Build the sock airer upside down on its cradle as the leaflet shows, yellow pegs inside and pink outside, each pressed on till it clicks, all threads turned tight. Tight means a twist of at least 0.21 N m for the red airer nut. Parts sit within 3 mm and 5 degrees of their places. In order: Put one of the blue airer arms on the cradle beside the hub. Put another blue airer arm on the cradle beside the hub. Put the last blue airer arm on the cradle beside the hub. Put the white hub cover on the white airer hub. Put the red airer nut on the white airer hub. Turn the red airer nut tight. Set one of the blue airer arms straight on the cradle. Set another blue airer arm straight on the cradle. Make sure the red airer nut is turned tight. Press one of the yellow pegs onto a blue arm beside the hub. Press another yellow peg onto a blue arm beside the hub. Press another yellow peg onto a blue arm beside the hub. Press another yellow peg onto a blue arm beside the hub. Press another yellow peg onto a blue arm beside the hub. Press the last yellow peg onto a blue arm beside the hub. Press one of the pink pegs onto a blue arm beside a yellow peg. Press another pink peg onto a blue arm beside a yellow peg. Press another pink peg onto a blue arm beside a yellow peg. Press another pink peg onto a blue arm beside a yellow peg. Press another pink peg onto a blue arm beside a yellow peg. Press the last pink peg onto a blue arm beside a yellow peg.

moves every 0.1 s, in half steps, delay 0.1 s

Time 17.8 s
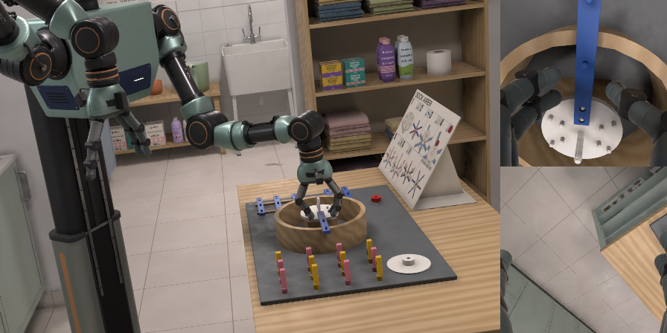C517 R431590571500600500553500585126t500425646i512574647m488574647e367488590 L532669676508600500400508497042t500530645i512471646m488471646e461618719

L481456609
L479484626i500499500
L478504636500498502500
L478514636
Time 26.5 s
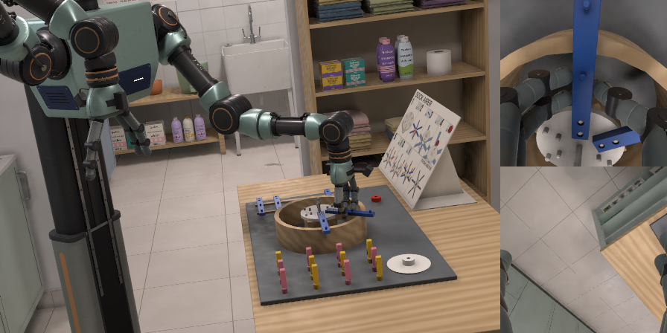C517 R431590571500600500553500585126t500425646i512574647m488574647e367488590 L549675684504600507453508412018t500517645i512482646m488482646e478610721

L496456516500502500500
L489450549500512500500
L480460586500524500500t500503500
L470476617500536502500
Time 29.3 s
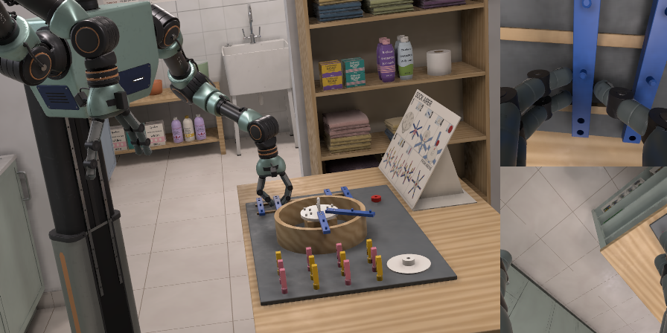C517 R431590571500600500553500585126t500425646i512574647m488574647e367488590 L504690757507600500400507494019t500518645i512482646m488482646e443601804

Lt500497501
Lt500497500i500502500m500502500
L498500502t500484493i500511496m500511496
L498498502t500474485i500520491m500520491
L498480498t500473484i500521490m500522490
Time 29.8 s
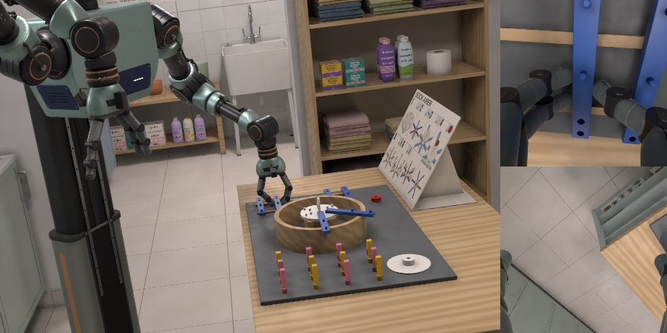C517 R431590571500600500553500585126t500425646i512574647m488574647e367488590 L503691757507600500400507494014t500515645i512484646m488484646e443601804

L495458489500504500500t500473484i500524489m500524489
L486440456500520500500m500525489
L476434420502536500500t500473485i500525489
L476440390502548500500
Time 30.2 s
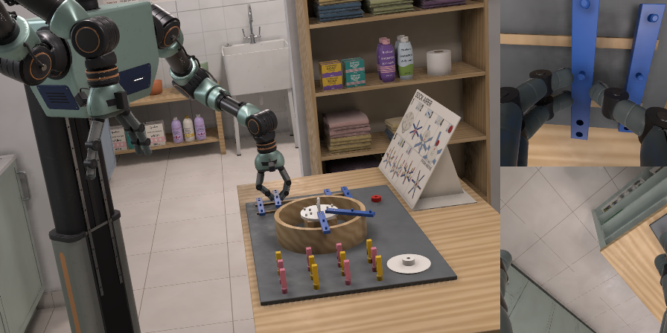C517 R431590571500600500553500585126t500425646i512574647m488574647e367488590 L503685755507600500400507497011t500513643i512484646m488484646e445598806

L483452373500556500500
L494464366500560502500
L504470363500562502500
L518476365500560500500
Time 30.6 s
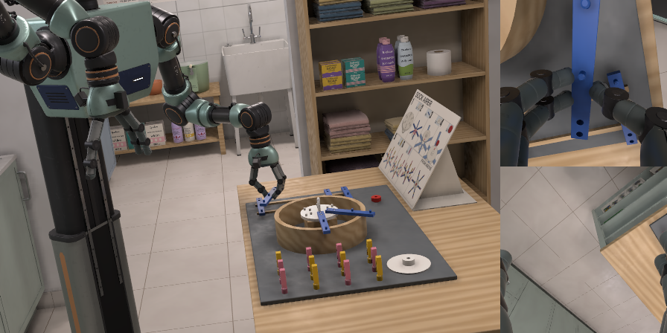C517 R431590571500600500553500585126t500425646i512574647m488574647e367488590 L499674729506600498407507536011t500513643i512485646m488485646e436617784

L531478361500562498500
L544482367500562498500
L550486380500558500500
L552492400498544500500
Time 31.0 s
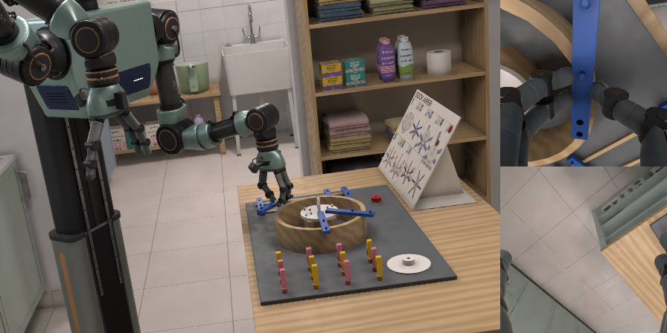C517 R431590571500600500553500585126t500425646i512574647m488574647e367488590 L505670701505600496430507572011t500513643i512485646m488485646e436627746

L546500425498524498500
L530508460498510498500
L512512485
L500510502
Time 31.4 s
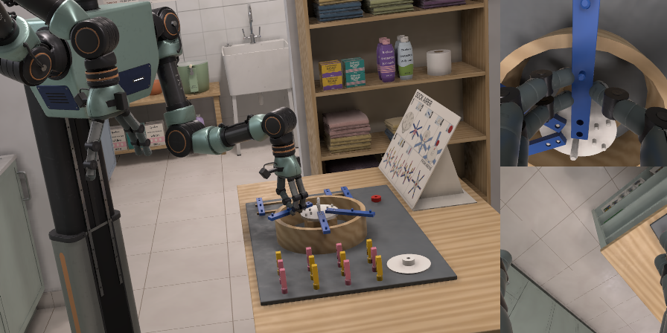C517 R431591571500600500553500585126t500425646i512574647m488574647e367488590 L514670684504600494447507585011t500513643i512485646m488485646e445625729

hold
hold
hold
hold
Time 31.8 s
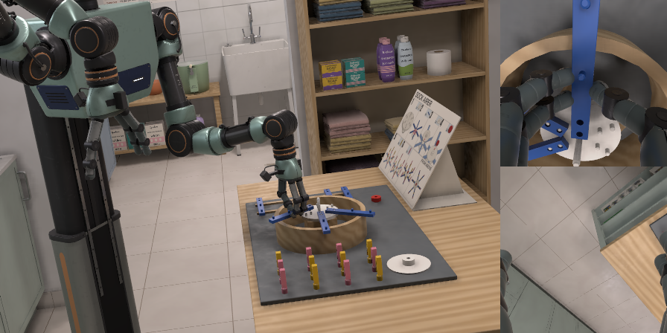C517 R430590571500600500553500585126t500425646i512574647m488574647e367488590 L514671684504600494448508585011t500513643i512485646m488485646e445625730

hold
L500500502
hold
hold
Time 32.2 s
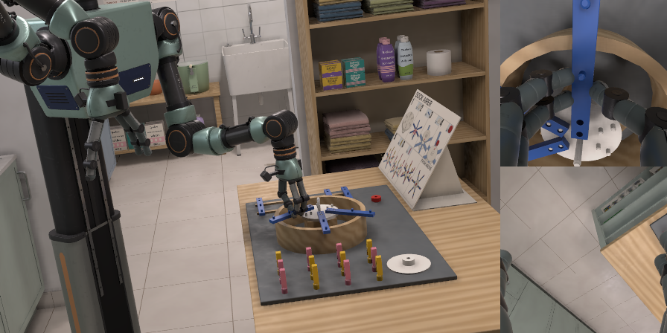C517 R431590571500600500553500585126t500425646i512574647m488574647e367488590 L514671684505600494448508585011t500513643i512485646m488485646e445625730

hold
L500500502496500499500
L502502502494498499500
L499506504t500474486i500524489
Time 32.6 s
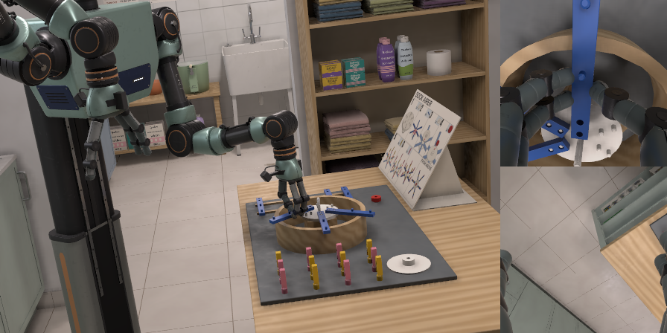C517 R431590571500600500553500585126t500425646i512574647m488574647e367488590 L514672684505600492448509585011t500513643i512485646m488485646e445625730

L499508504
L500512502
L500512502
L498512502
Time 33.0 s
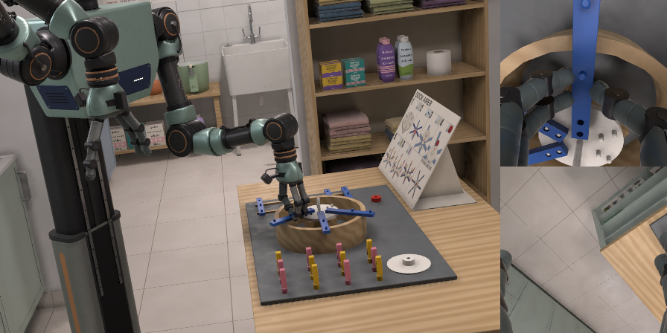C517 R431590571500600500553500585126t500425646i512574647m488574647e367488590 L514674684505600491447510584011t500513644i512485646m488485646e445625731

L498510502
hold
hold
hold
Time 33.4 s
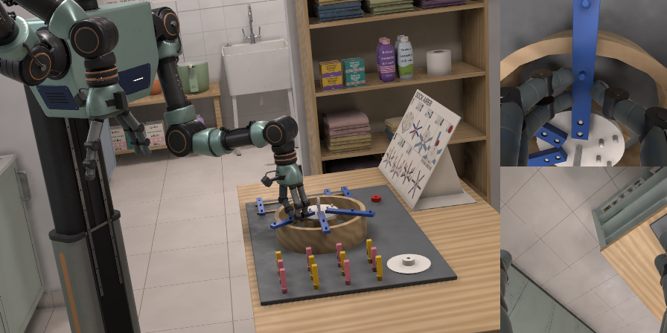C517 R430590571500600500553500585126t500425646i512574647m488574647e367488590 L514675684505599491447510584011t500513644i512485646m488485646e444625731

hold
Lt500486494i500512495m500512495
L500500502t500499500i500501500m500501500
Lt500501500i500499500m500499500
L499500504t500502500i500497500m500497500
Lt500503500i500496500m500496500
L497494504t500509500i500492500m500492500
L497472508t500515501i500487500m500487500
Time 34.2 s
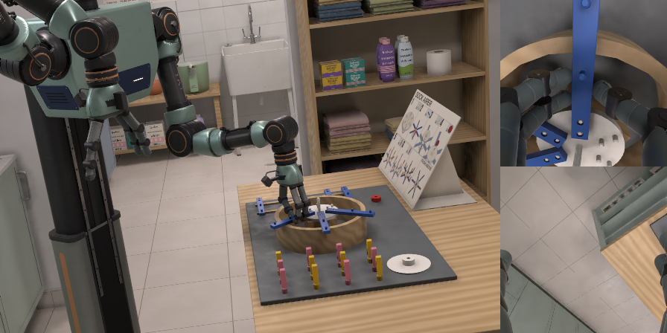C517 R431590571500600500553500585126t500425646i512574647m488574647e367488590 L515675684505600491447510584017t500517644i512482646m488482646e445625732

L497452520498496500500i500489500
L498450560500484500500
L500462603502468502500
L509482632501454504500
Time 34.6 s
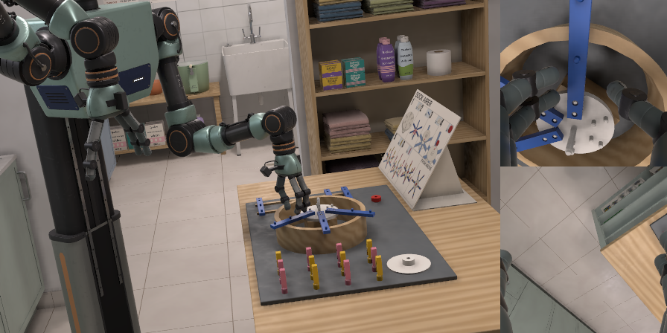C517 R431591571500600500553500585126t500425646i512574647m488574647e367488590 L514668689506599491443510582043t500530645i512470646m488470646e445626736

L519498646501446504500t500501500
L531512647502442502500
L542518641502440502500
L552524636502440502500
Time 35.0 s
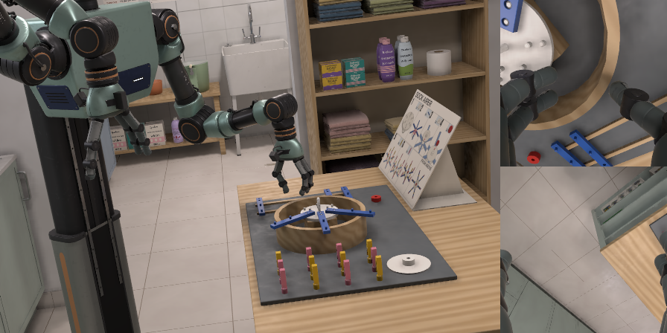C517 R431590571500600500553500585126t500425646i512574647m488574647e367488590 L518667716506600495418508557045t500532645i512469646m488469646e452622767

L563526630502440502500
L572530625502440500500
L577534615500442498500
L572540594500456498500
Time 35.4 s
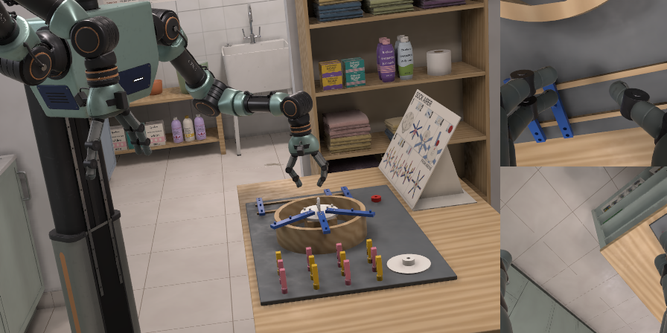C517 R431590571500600500553500585126t500425646i512574647m488574647e367488590 L531672743506600499402506518046t500532645i512469646m488469646e462608789

L563544575500470498500
L537540541500486498500
L516532516
L502518502502500498500
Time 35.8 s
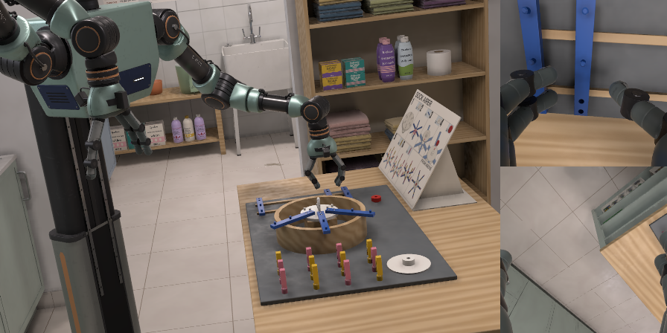C517 R431590571500600500553500585126t500425646i512574647m488574647e367488590 L544681759507600500400506494046t500532645i512469646m488469646e468606788

hold
hold
hold
hold
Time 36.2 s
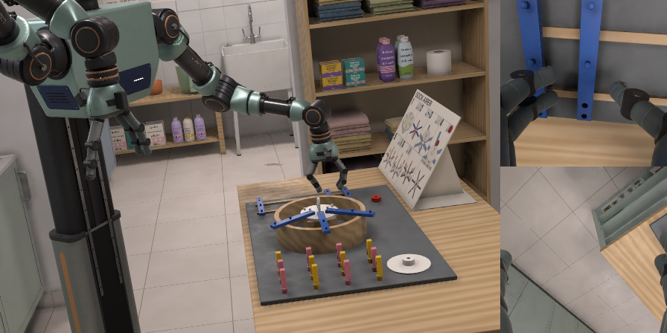C517 R431590571500600500553500585126t500425646i512574647m488574647e367488590 L545684759507600501400507494046t500532645i512469646m488469646e468607787

hold
L498498498
hold
hold
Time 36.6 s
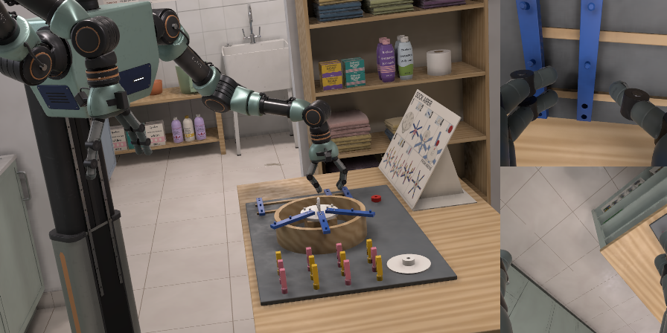C517 R431590571500600500553500585126t500425646i512574647m488574647e367488590 L545684759507600501400507494046t500532645i512469646m488469646e468607786

hold
L496512501t500492500i500508500m500508500
L494524503t500489500i500511500m500511500
L494530501t500489500i500511500m500511500
L498526502t500489500i500511500m500511500
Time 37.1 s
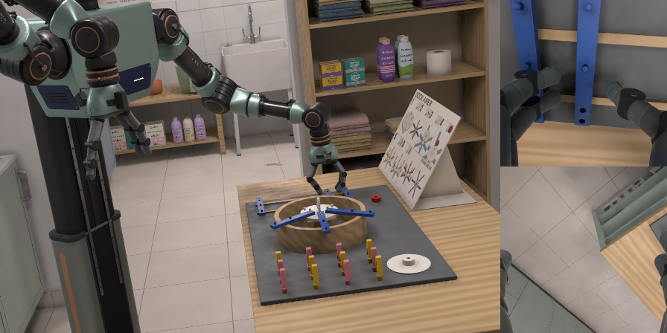C517 R431590571500600500553500585126t500425646i512574647m488574647e367488590 L544686759507600501400507494035t500526645i512474646m488474646e467608785

L498518500t500497500i500501500m500501500
L498508502t500492497i500506498m500506498
Lt500497500i500503500m500503500
Lt500497501
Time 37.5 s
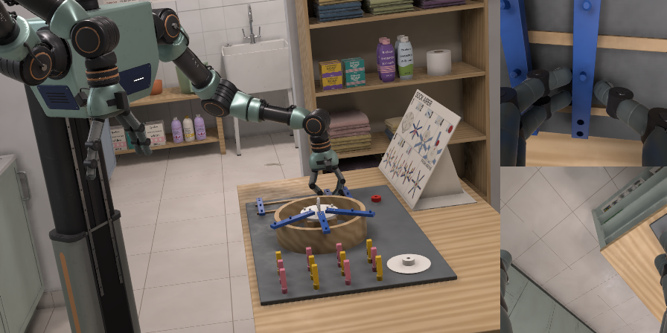C517 R431590571500600500553500585126t500425646i512574647m488574647e367488590 L544691759507600501400507494018t500517645i512482646m488482646e467610783

Lt500497499i500502499m500502499
Lt500484492i500512495m500512495
L498498500t500474484i500520490m500520490
L498482500500502500500t500473484i500522490m500521490
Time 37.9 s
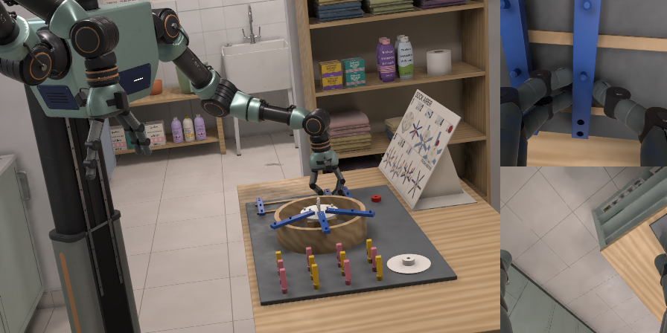C517 R431590571500600500553500585126t500425646i512574647m488574647e367488590 L544691759507600501400507494014t500515644i512484646m488484646e467610783

L497460496500510500500m500522490
L487436480500534502500t500473485i500523490m500523490
L475424458499560504500
L464432441501582504500
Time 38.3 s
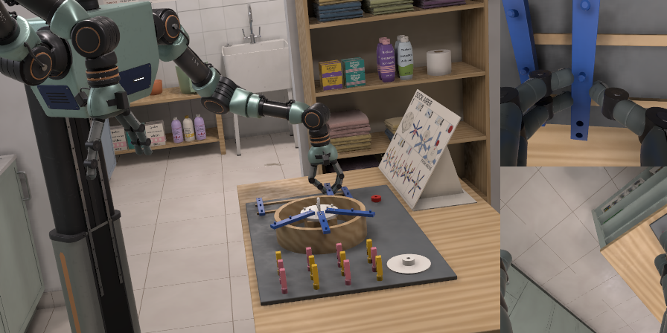C517 R431590571500600500553500585126t500425646i512574647m488574647e367488590 L543684757507600500400507504011t500513643i512484645m488484645e467607786

L457450428501594504500
L454464419499600504500
L453472413499602504500
L453478415500600502500
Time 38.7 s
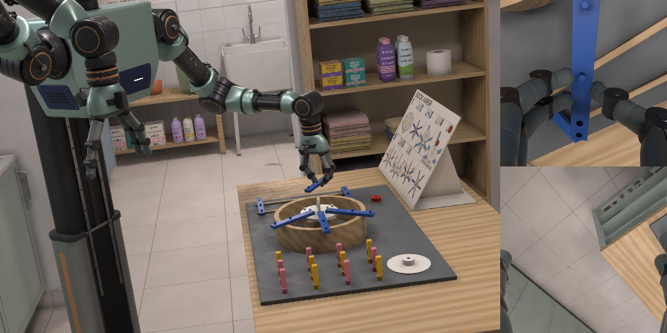C517 R431590571500600500553500585126t500425646i512574647m488574647e367488590 L535673743504600498423504563011t500513643i512484645m488484645e465609786

L451482411498602502500
L449486412496602501500
L449488412496602501500
L451490415494598499500
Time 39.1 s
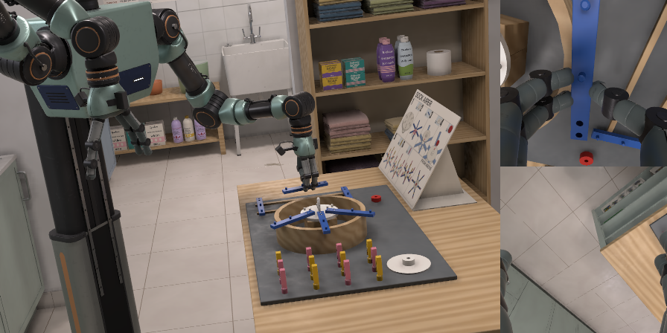C517 R431590571500600500553500585126t500425646i512574647m488574647e367488590 L525669725500600495482505598011t500513643i512484645m488484645e460617774

L453494415494592499500
L459500428496564499500
L467506443498536500500
L478512467
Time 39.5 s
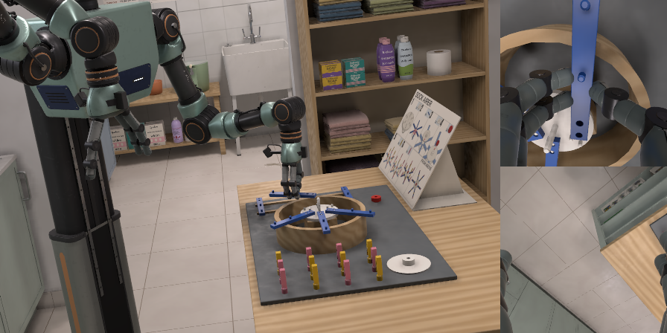C517 R431590571500600500553500585126t500425646i512574647m488574647e367488590 L516668709496600493541508591011t500513643i512484645m488484645e453624758

L489514488
L498510502
hold
hold
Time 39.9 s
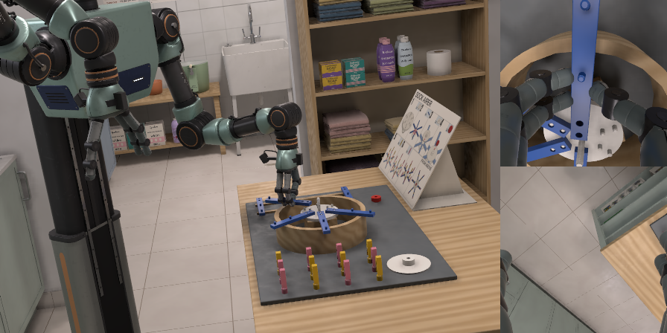C517 R431590571500600500553500585126t500425646i512574647m488574647e367488590 L513671704496600493547508588011t500513643i512484645m488484645e450625752

hold
hold
hold
L502502500
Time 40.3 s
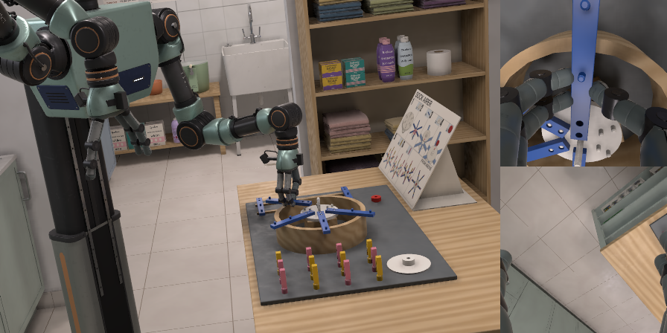C517 R431590571500600500553500585126t500425646i512574647m488574647e367488590 L513671704496600493547508588011t500513643i512484645m488484645e450625752

L504506501500500502500
L502508500
L500510502500500502500
L498512502
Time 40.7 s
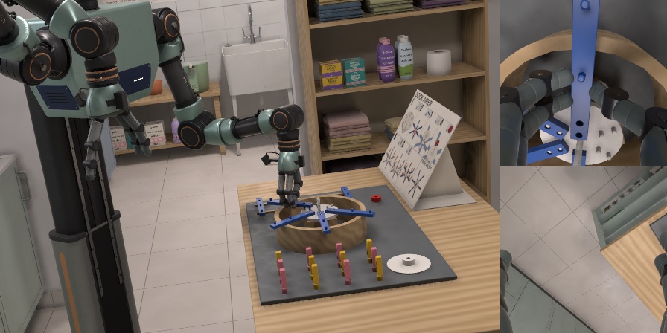C517 R431590571500600500553500585126t500425646i512574647m488574647e367488590 L514672704495600493546509588011t500513643i512484645m488484645e451625752

L498512502
L498512502
L500510502t500474486i500524489
L500506502
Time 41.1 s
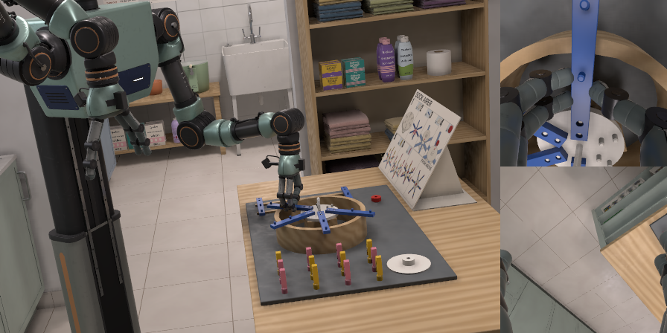C517 R430590571500600500553500585126t500425646i512574647m488574647e367488590 L514675704495600493546509588011t500513643i512484646m488484645e451625751

L500502502
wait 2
Lt500486494i500513496m500512496
L500500502t500499500i500501500m500501500
Lt500501500i500499500m500499500
L500500502t500502500i500497500m500497500
Lt500503500i500497500m500497500
L497494504t500509500i500492500m500492500
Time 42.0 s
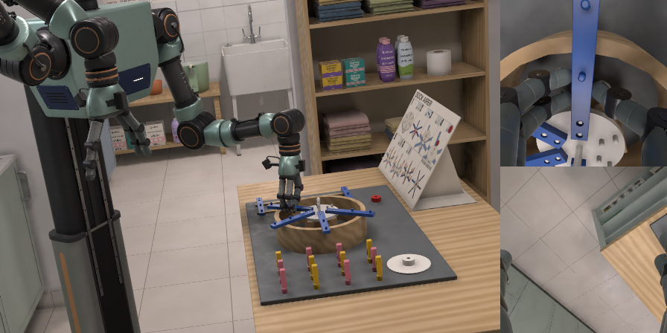C517 R431590571500600500553500585126t500425646i512574647m488574647e367488590 L514675704495600493546509588017t500516644i512482646m488482646e451625751

L495472505500496500500t500516501i500488500m500488500
L492450513500488500500
L483448538504462501500m500493501
L469462566508432501500
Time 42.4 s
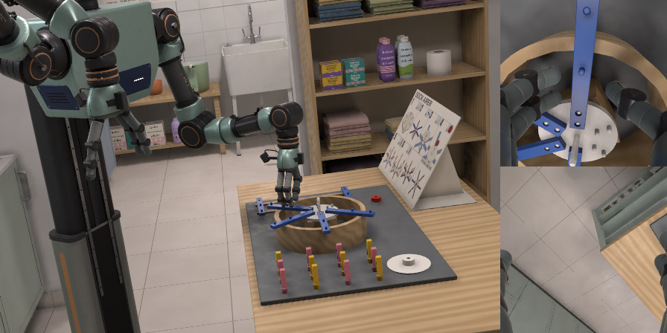C517 R431590571500600500553500585126t500425646i512574647m488574647e367488590 L513669705495600493541509591041t500530645i512471646m488471646e451625753

L461482584510410499500
L458500585510402499500
L458510587510398497500
L461516584509398495500
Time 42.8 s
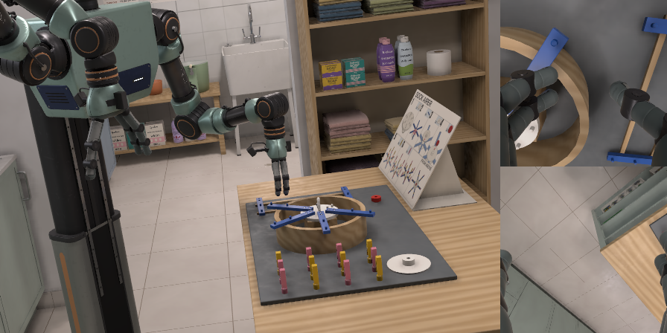C517 R430590571500600500553500585126t500425646i512574647m488574647e367488590 L506666722499600498479502598045t500532645i512470646m488469647e447622771

L461520582509398493500
L461522582507398493500
L461526582505398491500
L461530584506396489500
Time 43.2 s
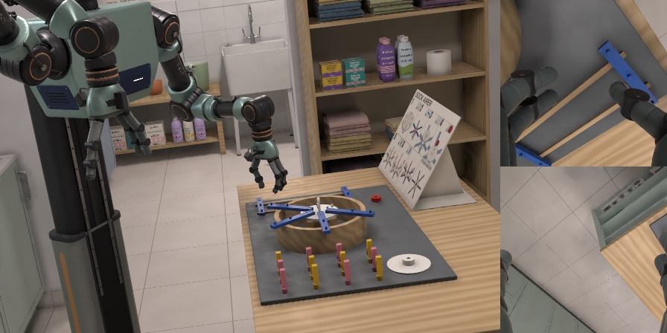C517 R431590571500600500553500585126t500425646i512574647m488574647e367488590 L498671739503600505420500560045t500532645i512470646m488469647e442612791

L462536576504406488500
L464544570501418490500
L475546551501446492500
L486540528501474496500
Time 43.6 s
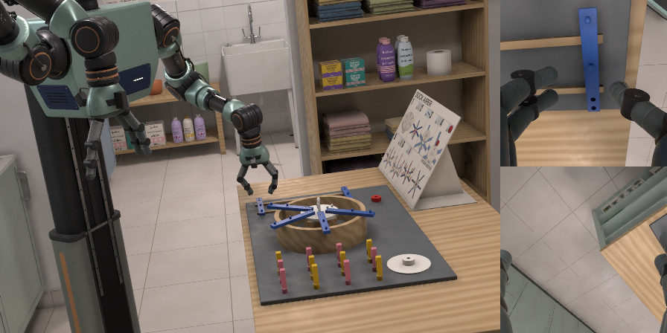C517 R431590571500600500553500585126t500425646i512574647m488574647e367488590 L491679754506599510400506502045t500532645i512470646m488469647e439599806

L493526509500492498500
L498510502
hold
L498498502500500500500
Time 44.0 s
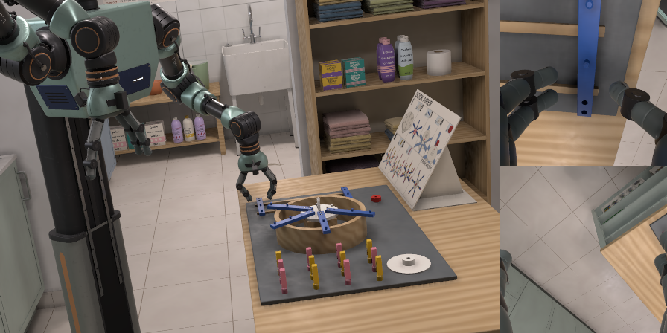C517 R431590571500600500553500585126t500425646i512574647m488574647e367488590 L490684756507599511400507496045t500532645i512470646m488469647e435600805

Lm500501500
R498498502 L498508502t500492501i500508501m500510500
L496520501t500489501i500511501m500512500
L496528499t500489500i500512500m500512500
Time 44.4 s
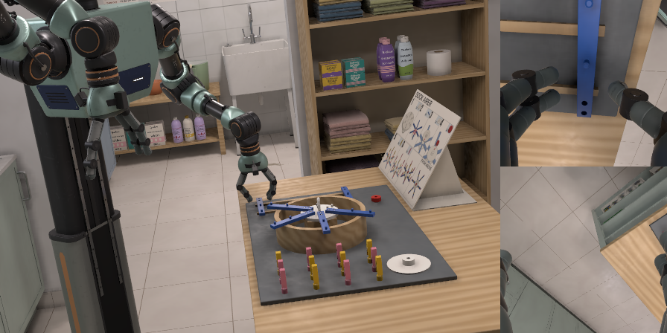C517 R431590571500600500553500585126t500425646i512574647m488574647e367488590 L490685756506599511400507496039t500529645i512472647m488473647e435601805

L498530500t500487500i500513500m500512500
L498522500t500494499i500504499m500504499
L498512502t500484494i500512496m500512496
L498504502t500496499i500504499m500504499
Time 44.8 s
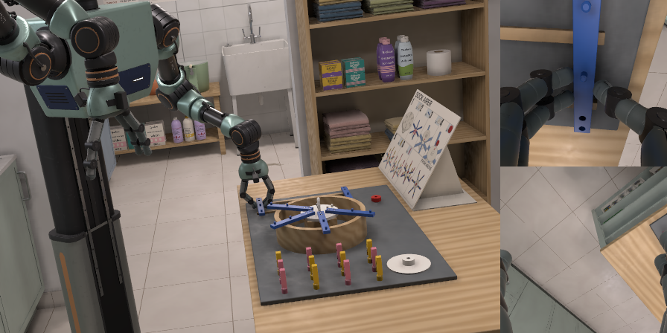C517 R431590571500600500553500585126t500425646i512574647m488574647e367488590 L490690756506599511400507496016t500517645i512484647m488484647e432605801

L498502502500498500500t500487495i500511496m500511496
Lt500478490i500519493m500519493
Lt500472484i500524489m500524489
Lt500474485i500522490m500522490
L500490502t500475487i500520491m500521491
